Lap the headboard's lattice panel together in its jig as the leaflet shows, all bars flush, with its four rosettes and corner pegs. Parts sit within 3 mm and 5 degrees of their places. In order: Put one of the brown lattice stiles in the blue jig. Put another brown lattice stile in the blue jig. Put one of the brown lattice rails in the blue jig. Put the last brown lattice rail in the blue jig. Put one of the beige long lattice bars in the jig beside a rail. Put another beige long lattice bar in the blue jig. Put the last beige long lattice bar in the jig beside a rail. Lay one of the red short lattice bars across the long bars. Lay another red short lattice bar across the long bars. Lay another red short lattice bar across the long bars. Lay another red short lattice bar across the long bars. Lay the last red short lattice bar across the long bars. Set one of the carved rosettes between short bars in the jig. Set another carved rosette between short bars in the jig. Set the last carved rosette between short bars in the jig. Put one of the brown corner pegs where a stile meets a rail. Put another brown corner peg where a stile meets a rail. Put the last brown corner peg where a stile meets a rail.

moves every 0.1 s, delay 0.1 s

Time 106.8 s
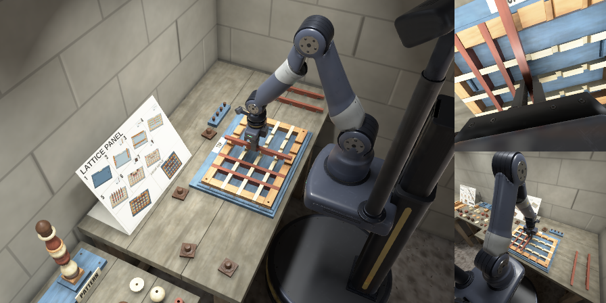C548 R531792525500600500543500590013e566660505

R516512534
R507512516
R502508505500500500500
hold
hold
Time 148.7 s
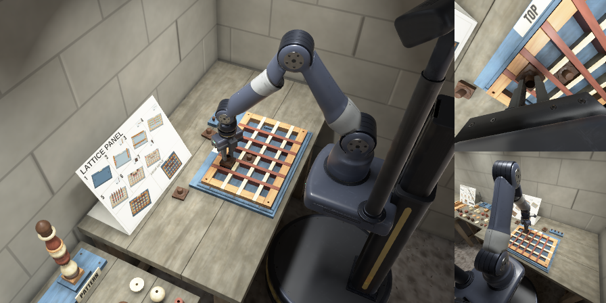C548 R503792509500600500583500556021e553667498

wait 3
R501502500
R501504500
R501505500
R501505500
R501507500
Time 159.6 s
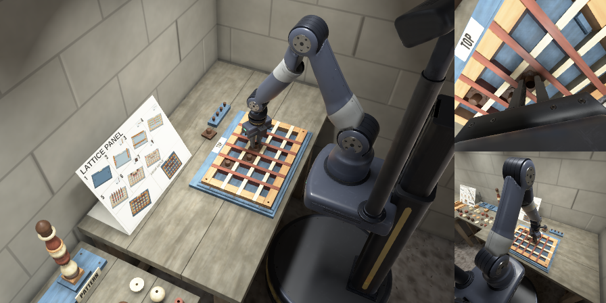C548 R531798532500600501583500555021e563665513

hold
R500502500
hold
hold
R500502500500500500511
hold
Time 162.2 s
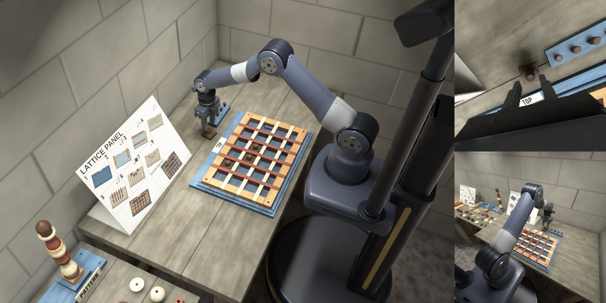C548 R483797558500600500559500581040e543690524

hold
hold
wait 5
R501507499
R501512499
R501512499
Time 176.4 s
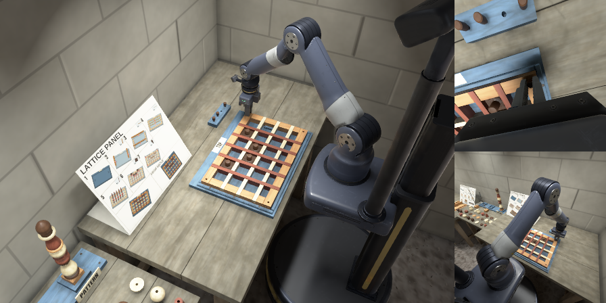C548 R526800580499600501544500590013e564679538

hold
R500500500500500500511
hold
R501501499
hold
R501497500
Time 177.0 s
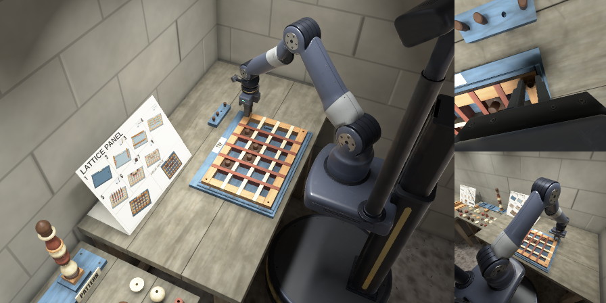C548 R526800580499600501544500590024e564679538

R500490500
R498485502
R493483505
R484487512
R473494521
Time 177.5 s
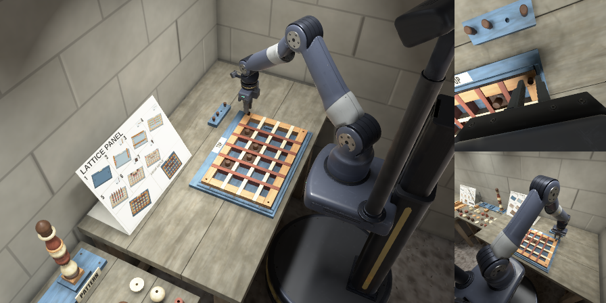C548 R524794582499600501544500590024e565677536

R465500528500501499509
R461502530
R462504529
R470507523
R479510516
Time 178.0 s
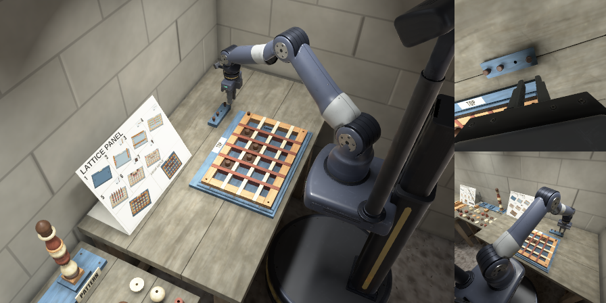C548 R506793596500600500544500590024e556692543

R490512508
R497510503
hold
hold
hold
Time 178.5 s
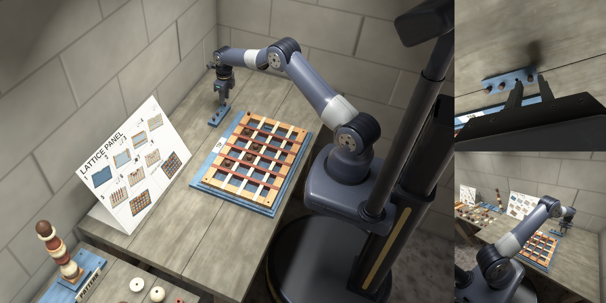C548 R500797600500600501544500590033e553702546

hold
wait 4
R501507499
R502513499
R501513499
R501509500
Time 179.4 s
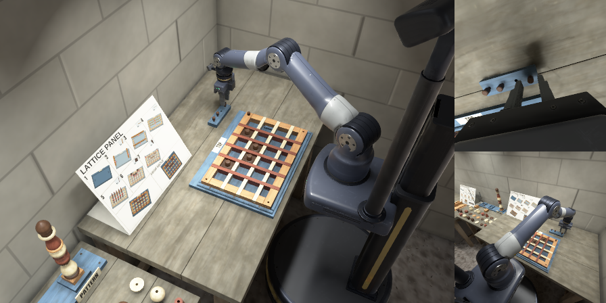C548 R500800600500600501544500590033e552703546

R501506500
R501504500
hold
hold
R501500499500500500468
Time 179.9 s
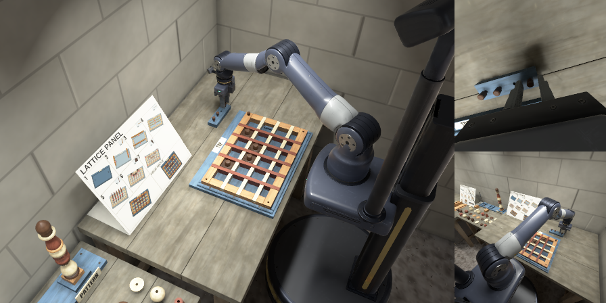C548 R500803600500600501544500590033e552705546

hold
hold
R500500500
hold
hold
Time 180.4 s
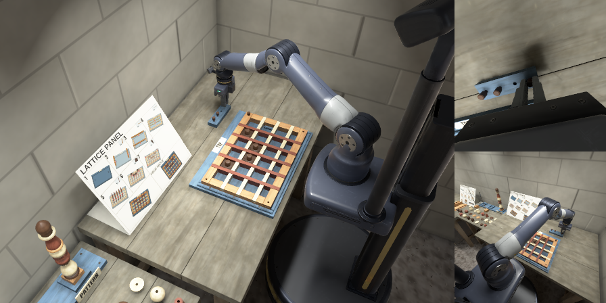C548 R500803600500600501544500590013e552705546

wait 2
R501492499
R502482499
R506471496
R513468492
R526476485
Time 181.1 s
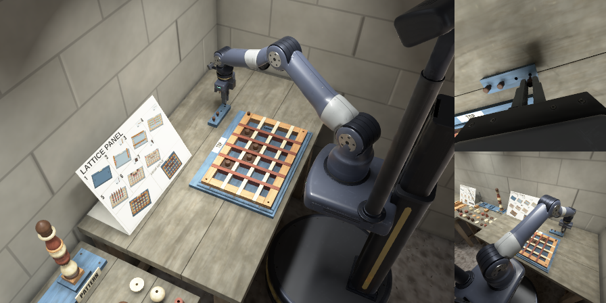C548 R501796600500600501544500590013e554699545

R537489479
R544497475
R546499473
R548500472
R548501471
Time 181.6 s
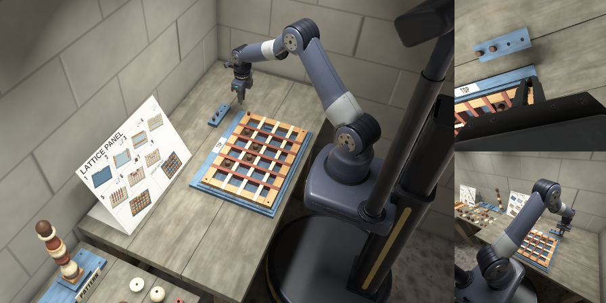C548 R523788587499600501544499590013e567676536

R550501470499500499500
R549500471
R549500472
R548501472
R548501472
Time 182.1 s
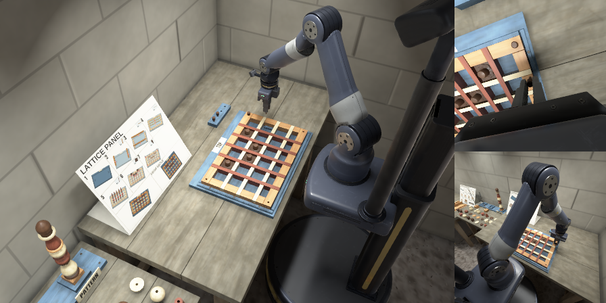C548 R550788572500600501544500590013e581663529

R548501472
R549501471499499499500
R547501472
R538505478
R530509483
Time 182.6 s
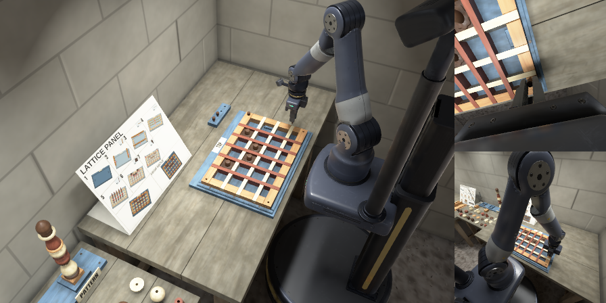C548 R576789557500600500544500590013e593656523

R518512490
R507512495500500500500
R502508499
hold
hold
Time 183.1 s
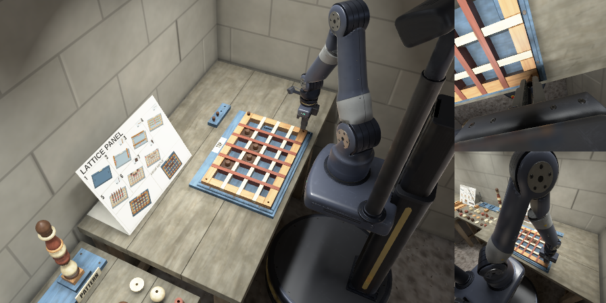C548 R582793553500600500544500590013e594657525

hold
hold
hold
R499502500
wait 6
R501503501
R502505502
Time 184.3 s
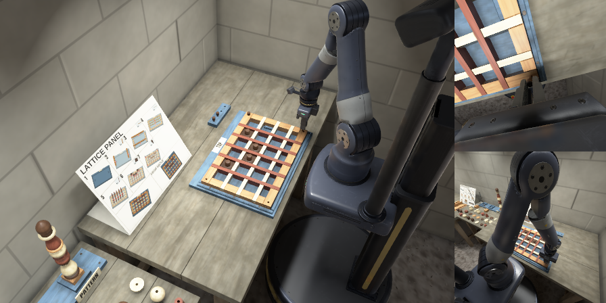C548 R582794553500600500544500590013e594657526

R502505502
R501505501
R500506500
R500506500
R500507500
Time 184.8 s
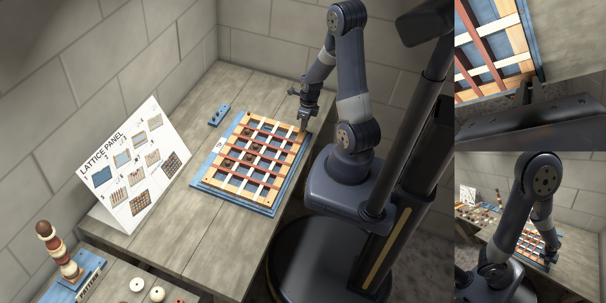C548 R583796554500600500544500590013e593659528

R500508500
R500509500
R500509500
hold
hold
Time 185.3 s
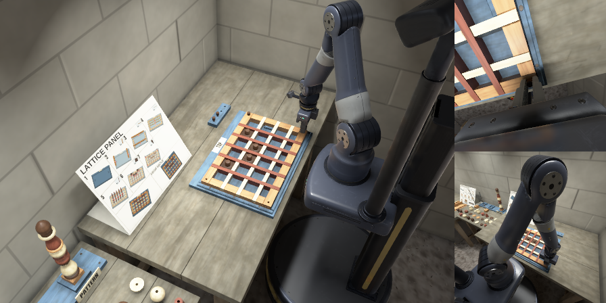C548 R583800554500600500544500590013e592661532

R500502500501500500511
hold
hold
hold
R500500499
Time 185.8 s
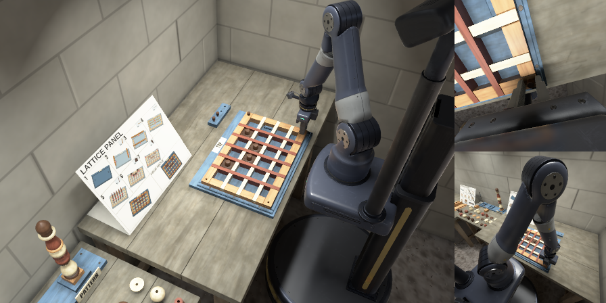C548 R583800554500600501544499590024e591662532

R500494499
R499487500
R495483502
R488484504
R476490508
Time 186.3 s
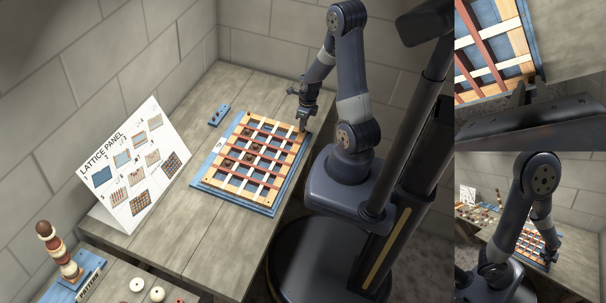C548 R581794555500600501544499590024e593658527

R465497512500500500503
R458501515
R454502516
R453502516
R453501516
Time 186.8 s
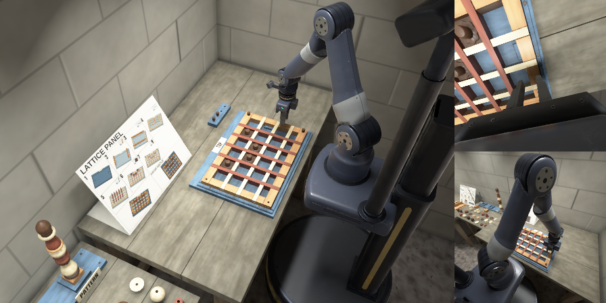C548 R559792562501600501544499590027e584661527

R454501515
R454501515
R454501516500501501500
R455501516
R454501516
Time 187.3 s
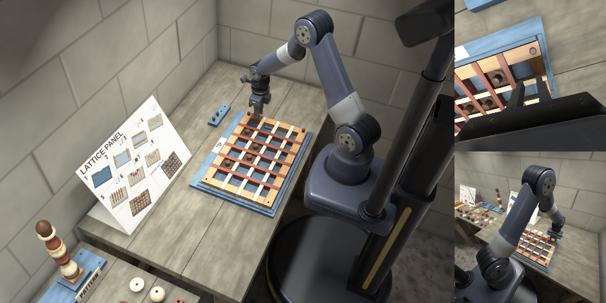C548 R531792571500600500544500590027e568671531

R453501516
R454501516
R455501515
R455501515
R456501515
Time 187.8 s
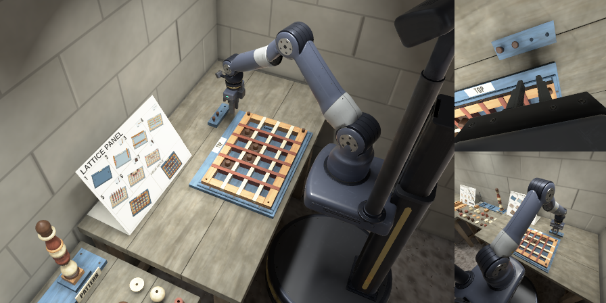C548 R505792580500600500544500590027e555684535

R463505513
R472509510
R483511506
R493512502
R499508500
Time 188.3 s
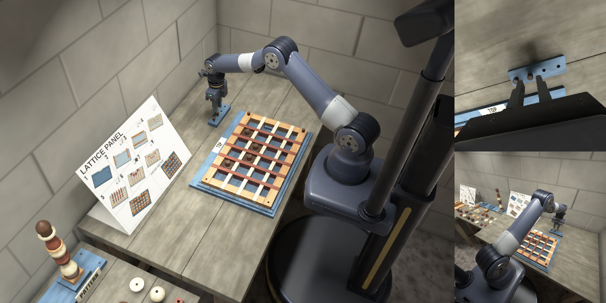C548 R492797584500600500544500590027e548697537

hold
hold
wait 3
R502499500
hold
hold
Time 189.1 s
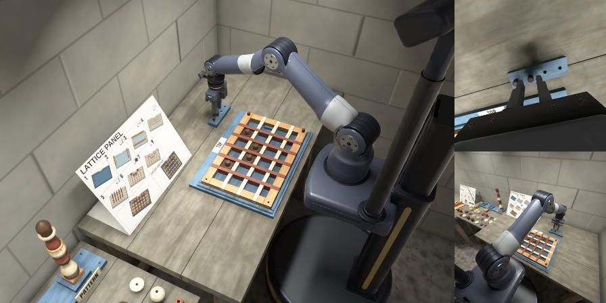C548 R492797584500600500544500590027e548697537

hold
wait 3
R501507499
R501513499
R501513499
R501510499
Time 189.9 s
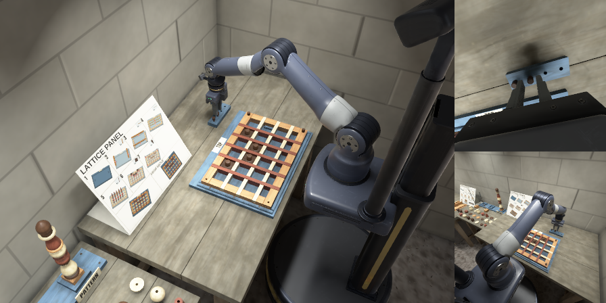C548 R492800584500600500544500590027e548698538

R501506499
R501504500
hold
hold
R501500500500500501473
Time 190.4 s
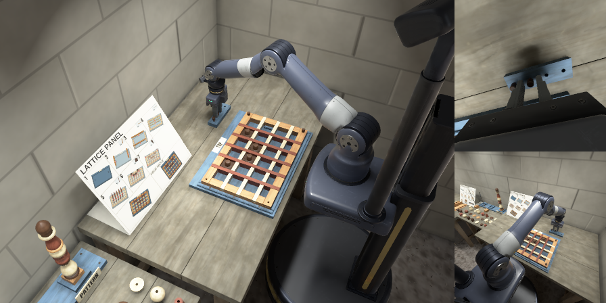C548 R492803584500600500544500590027e547700538

hold
hold
R500500499
hold
hold
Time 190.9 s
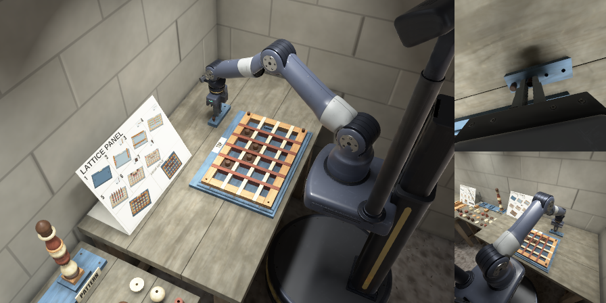C548 R492803584499600500544500590013e547699538

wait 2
R501492500
R501482499
R500470493
R499467485
R498475471
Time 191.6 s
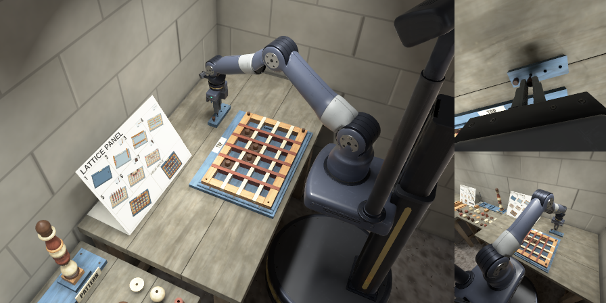C548 R492795583499600500544500590013e549694536

R497487458
R496495450500500499500
R496499447
R495501444
R495501445
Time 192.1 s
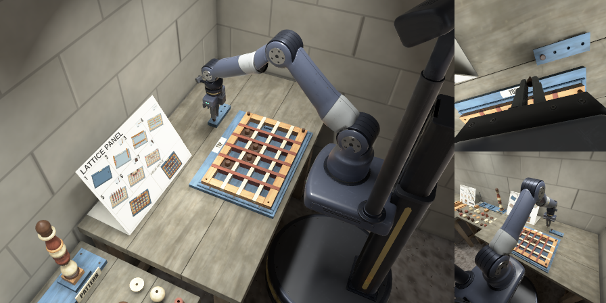C548 R490788560500600501544499590013e549682523

R496501446
R496500445
R495500445
R495500445
R495500445
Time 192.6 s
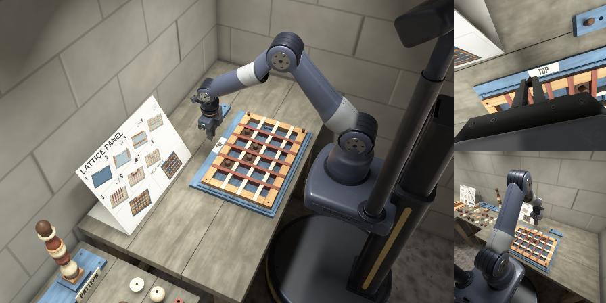C548 R487788530500600501544499590013e548675508

R496501446
R496501447
R495501448499499501500
R496504455
R498509467
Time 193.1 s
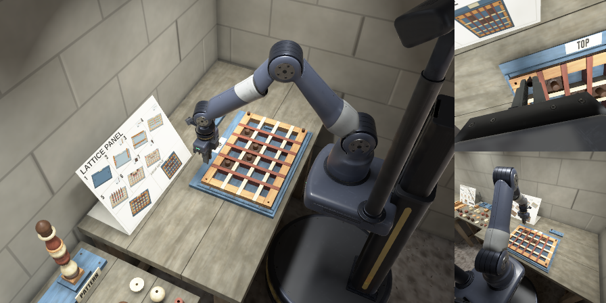C548 R484788500500600500544500590013e546673492

R500512481500500500500
R500512492
R501508498
hold
hold
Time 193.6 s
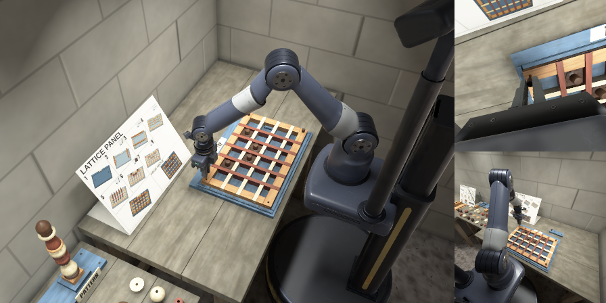C548 R483793490500600500544500590013e543676487

hold
hold
hold
R500500502
hold
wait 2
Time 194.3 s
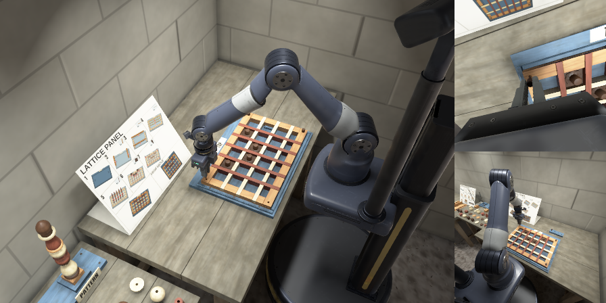C548 R483793490500600500544500590013e543676488

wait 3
R502502500
R502504499
R502505499
R501504500
R501505501
R501506501
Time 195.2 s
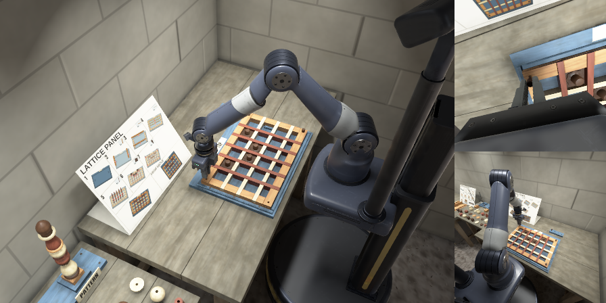C548 R483795490500600500544500590013e542677488

R501506500
R501506500
R501507500
R501508501
R501507501
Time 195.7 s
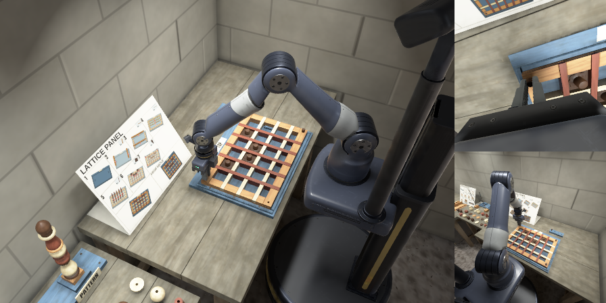C548 R483798490500600500544500590013e541679488

R501505500
hold
hold
hold
R501501501500500500511
hold
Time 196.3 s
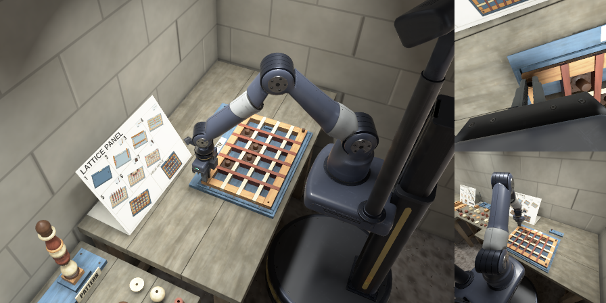C548 R483800490500600500544500590013e540679488

hold
R501500500
R501496500
R501490500
R502485504
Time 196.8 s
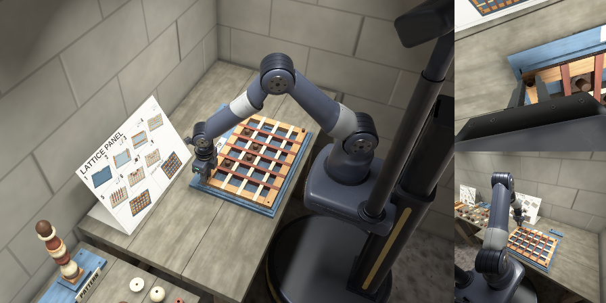C548 R483799490500600500544500590024e540679488

R502483509
R502486520
R503494533
R504499543500500500509
R504500548
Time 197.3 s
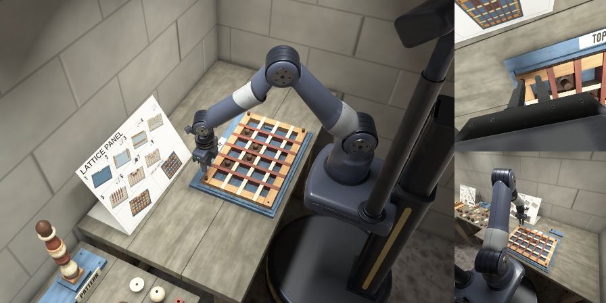C548 R484792498500600500544500590024e544675492

R504500551
R504501551
R504501550
R504501550500501500500
R504500550
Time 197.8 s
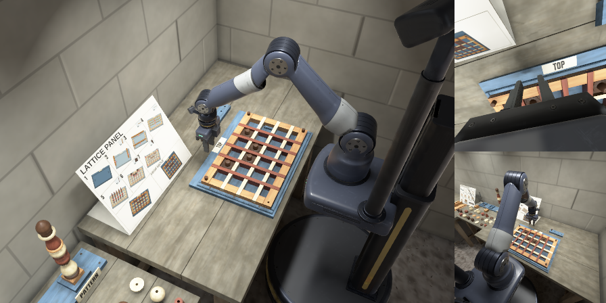C548 R486792528500600500544500590033e545678509

R504500550
R504501551
R504501550
R504501549
R504500549
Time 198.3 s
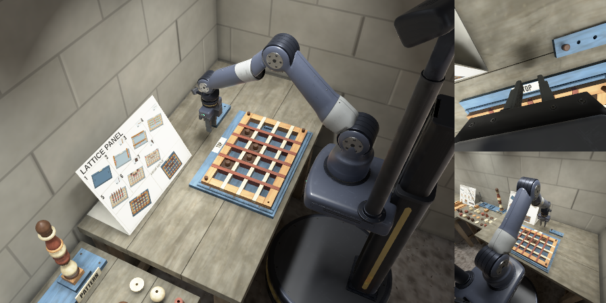C548 R487792556500600500544500590033e546685524

R504503545
R503507537
R502511525
R502512512
R501510503
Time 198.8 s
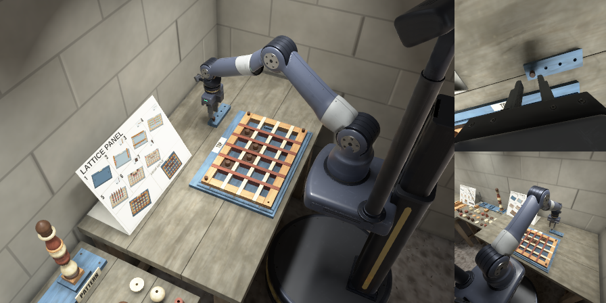C548 R488795575500600500544500590033e547693532

hold
hold
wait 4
R501500499
hold
hold
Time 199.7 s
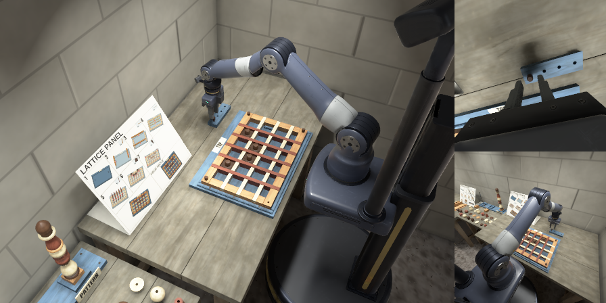C548 R488797576500600500544500590033e546694533

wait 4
R501507499
R500513499
R500513499
R501510500
R501506500
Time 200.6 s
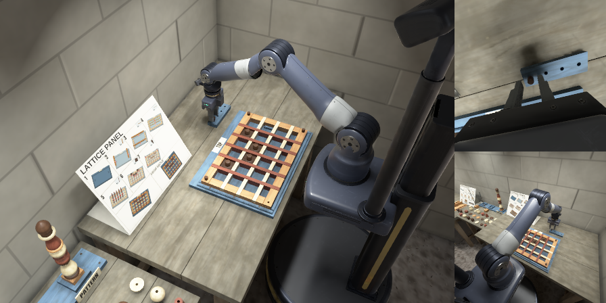C548 R488801576500600500544500590033e545697534

R501504500
hold
hold
R501501500500501500468
hold
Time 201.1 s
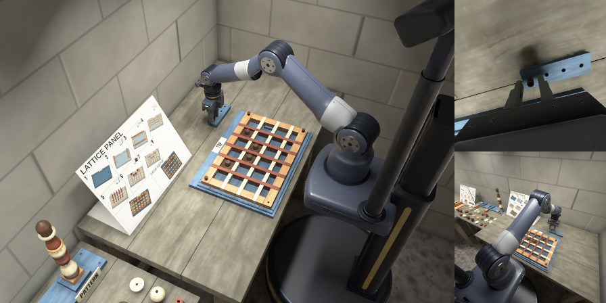C548 R488803576500600500544500590033e545698534

hold
hold
hold
hold
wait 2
R501491499
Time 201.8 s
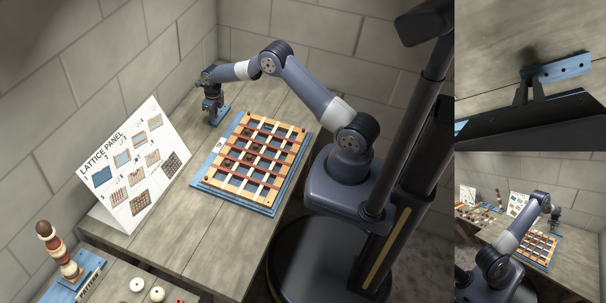C548 R488803576500600500545500589013e545698534

R501481498
R503471494
R506467488
R512474475
R517487463
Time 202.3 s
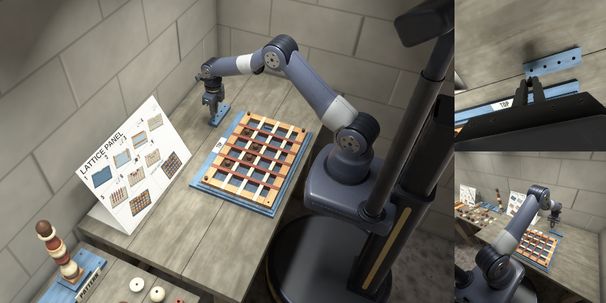C548 R489791573499600500545500589013e548689531

R521495456
R522499454
R522501453
R522501452
R522500452
